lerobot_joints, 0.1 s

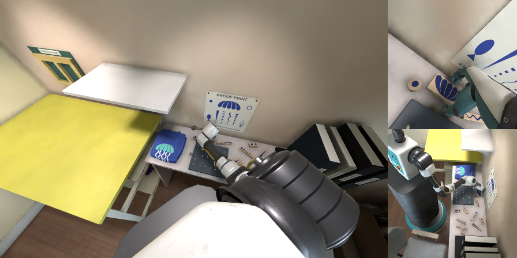R joints 5 17 74 -13 -54 55, 442 -438 40, 0 -1 -100, 67 -74 0, 67, tips 15 6 124, 24 88 125, 6 87 125, -10 40 66, -21 39 60. Torso joints 410. Base. Head -34 52. Camera 57 -47 806, 51 -35 -79, -57 -82 0
{"j1.pos": 5.3, "j2.pos": 17.4, "j3.pos": 73.6, "j4.pos": -13.1, "j5.pos": -54.3, "j6.pos": 55.2, "grip.pos": 69, "thumb_x.pos": 14.6, "thumb_y.pos": 5.9, "thumb_z.pos": 124.0, "index_x.pos": 23.8, "index_y.pos": 87.9, "index_z.pos": 125.1, "middle_x.pos": 6.1, "middle_y.pos": 86.9, "middle_z.pos": 125.2, "ring_x.pos": -9.6, "ring_y.pos": 40.3, "ring_z.pos": 66.4, "little_x.pos": -21.4, "little_y.pos": 38.8, "little_z.pos": 60.0, "t1.pos": 409.8, "forward.pos": 0.0, "left.pos": 0.0, "turn_left.pos": 0.0, "pan.pos": -34.5, "tilt.pos": 51.5}

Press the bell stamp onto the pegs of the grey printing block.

{"j1.pos": 5.5, "j2.pos": 17.5, "j3.pos": 73.6, "j4.pos": -12.9, "j5.pos": -54.4, "j6.pos": 55.1, "grip.pos": 68, "thumb_x.pos": 14.8, "thumb_y.pos": 6.5, "thumb_z.pos": 124.1, "index_x.pos": 23.8, "index_y.pos": 87.6, "index_z.pos": 125.2, "middle_x.pos": 6.0, "middle_y.pos": 86.7, "middle_z.pos": 125.1, "ring_x.pos": -9.7, "ring_y.pos": 40.3, "ring_z.pos": 66.4, "little_x.pos": -21.0, "little_y.pos": 38.8, "little_z.pos": 59.5, "t1.pos": 409.8, "forward.pos": 0.0, "left.pos": 0.1, "turn_left.pos": 0.0, "pan.pos": -34.3, "tilt.pos": 51.5}
